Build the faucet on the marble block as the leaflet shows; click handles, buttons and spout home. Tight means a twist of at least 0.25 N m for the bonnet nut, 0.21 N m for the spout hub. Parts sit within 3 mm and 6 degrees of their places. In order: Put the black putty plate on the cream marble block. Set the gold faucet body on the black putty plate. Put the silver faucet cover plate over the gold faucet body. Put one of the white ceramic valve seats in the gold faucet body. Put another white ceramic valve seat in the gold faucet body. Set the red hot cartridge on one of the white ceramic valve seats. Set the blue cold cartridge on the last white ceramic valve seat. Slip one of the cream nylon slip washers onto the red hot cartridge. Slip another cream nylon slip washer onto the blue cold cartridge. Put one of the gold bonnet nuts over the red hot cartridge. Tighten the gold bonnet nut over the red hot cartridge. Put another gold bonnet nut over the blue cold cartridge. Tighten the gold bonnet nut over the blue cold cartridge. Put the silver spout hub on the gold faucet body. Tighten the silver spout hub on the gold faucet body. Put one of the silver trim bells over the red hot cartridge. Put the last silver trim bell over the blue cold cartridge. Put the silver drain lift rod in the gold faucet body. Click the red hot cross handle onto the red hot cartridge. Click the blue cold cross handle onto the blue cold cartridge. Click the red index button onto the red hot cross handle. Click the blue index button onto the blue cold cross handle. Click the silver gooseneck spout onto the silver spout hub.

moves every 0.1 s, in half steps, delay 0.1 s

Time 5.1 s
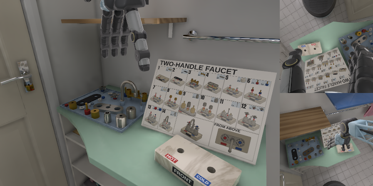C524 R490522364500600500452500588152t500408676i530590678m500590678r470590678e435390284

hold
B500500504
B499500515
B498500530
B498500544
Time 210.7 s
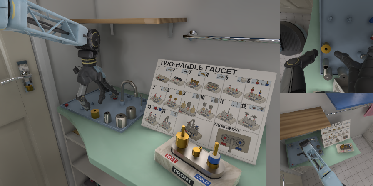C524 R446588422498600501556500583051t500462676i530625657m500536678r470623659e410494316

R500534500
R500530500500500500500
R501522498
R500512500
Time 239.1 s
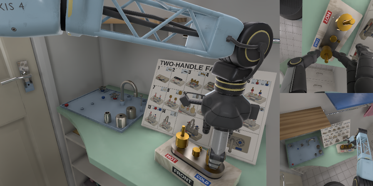C524 R547580336500600500557500582034t500470676i530599675m500527678r470598675e439497300

R500500500500586500500
R498500499500584500500
R498500499500584500500
R498498499500586500500
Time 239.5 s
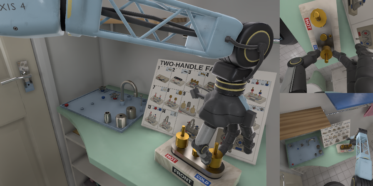C524 R547580336500600500595500532034t500470676i530598676m500528678r470595677e438497303

R500498500500586500500
R500500500500584500500t500507498i500499500m500489496e492502523
R498500499500584500500t500506498
R498498499500586500500i500499500m500490497
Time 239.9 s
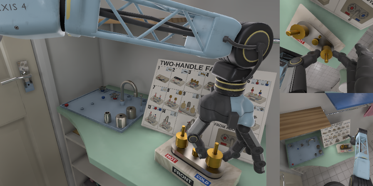C524 R547580336500600501595500468034t500470676i530597676m500528678r470595677e436497308

R499498497500586500500t500507498i500498501m500487496
R500498500500586500500t500508498m500486496
R500498500500584500500
R500498500500584500500i500499500
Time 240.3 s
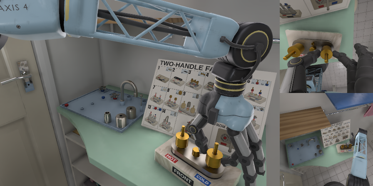C524 R547581336500600500555500417034t500470676i530595676m500528678r470595677e435498312

R498498499501586498500
R498498499501586498500
R498498499500586500500
R500498500500586500500
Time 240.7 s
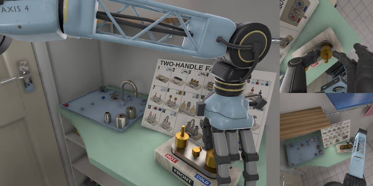C524 R547581336501600501493501400034t500470676i530594676m500528678r470595677e434499316

R499498502500588500500
R498498499500588500500
R500498500500588500500t500507498m500488497
R500498500500562500500t500503499m500495499
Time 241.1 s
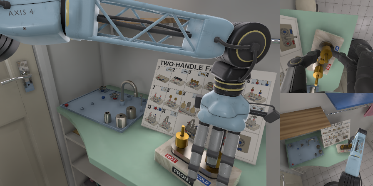C524 R547581336501600500433501426034t500470676i530594676m500527678r470595677e433502322

R500498500500526500500t500499500m500501500
hold
hold
R500500500500472500500t500499500m500501500
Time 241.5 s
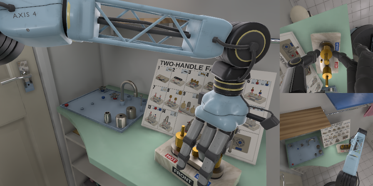C524 R547581336501600500419501441038t500468676i530594676m500529678r470595677e433502323

R500500500497436501500t500498500m500502500
R500500500497416501500t500496500m500504500
R500500500500410500500i500502499r500502499
R498500499502410501500i500515492r500516491
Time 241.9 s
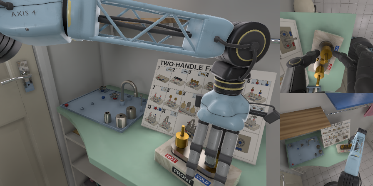C524 R547581337500600499456500410043t500466676i530594676m500532678r470595677e434500318

R498500499500412500500i500517491r500519489
R500500500500414500500i500516490r500519488
R500498500500416500500i500515489r500515489e504496482
R500500500500416500500i500513491r500511491
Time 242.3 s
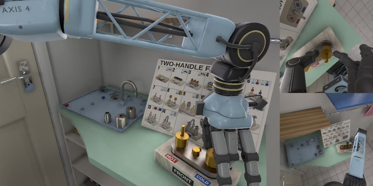C524 R547580336501600500514500401046t500464676i530610668m500533678r470612667e434499313

R500500500500416500500r500507494
R501500498502416501500i500505496r500504497
R500500500499414502500
R500500500499414502500
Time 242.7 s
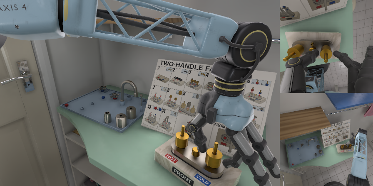C524 R547581336500600501576500435045t500464676i530623658m500533678r470624657e436498308

R500500500500416500500i500501499
R501500498500416500500
R498500499500414500500
R500500500500414500500
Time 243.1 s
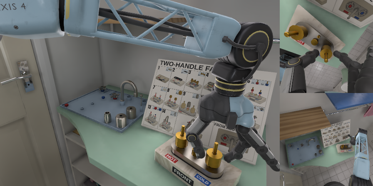C524 R547580336500600500600500495046t500464676i530624657m500533678r470624657e438497304

R500500500500416500500
R500500500500416500500
R500500500500416500500
R500498500499416502500
